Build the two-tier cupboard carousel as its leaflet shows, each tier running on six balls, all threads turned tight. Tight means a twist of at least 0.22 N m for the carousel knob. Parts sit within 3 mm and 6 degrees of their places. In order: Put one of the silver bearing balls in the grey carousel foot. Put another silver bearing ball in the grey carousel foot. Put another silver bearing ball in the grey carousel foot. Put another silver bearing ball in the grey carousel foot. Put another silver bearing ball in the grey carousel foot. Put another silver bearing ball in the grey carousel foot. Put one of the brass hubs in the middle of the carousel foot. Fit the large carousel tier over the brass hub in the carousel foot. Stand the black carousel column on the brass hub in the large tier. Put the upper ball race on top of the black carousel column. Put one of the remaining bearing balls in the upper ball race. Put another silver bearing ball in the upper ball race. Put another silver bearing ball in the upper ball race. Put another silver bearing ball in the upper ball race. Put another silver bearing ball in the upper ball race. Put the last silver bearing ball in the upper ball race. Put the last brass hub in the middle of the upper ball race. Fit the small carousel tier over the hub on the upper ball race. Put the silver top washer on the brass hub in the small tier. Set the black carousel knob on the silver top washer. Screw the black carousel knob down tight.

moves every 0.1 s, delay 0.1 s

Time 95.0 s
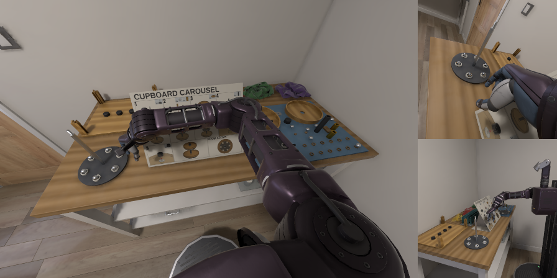C549 R436599321484598486419495559020t512516605i513562606m505536562r492534555l482533550e529563329 E474549

R555481512492514503500
R555484515492515502500
R556485517492515502500
R557487518492516501500
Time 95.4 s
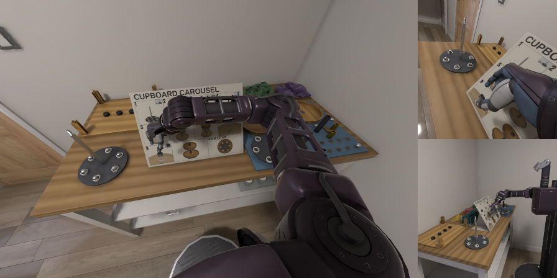C549 R458591326475595479432499574020t512516605i513562606m505536562r492534555l482533550e552560328 E474549

R556489519493516501500e555488478
R556491519494516500500
R556492519495517500500
R556493517495517499500
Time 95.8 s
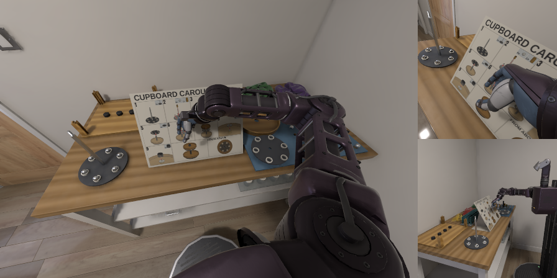C549 R481588334468592476450505587020t512516605i513562606m505536562r492534555l482533550e573557320 E474549

R556494517496517499500
R557496515497517499500
R558497514498518499500
R558497512499518499500
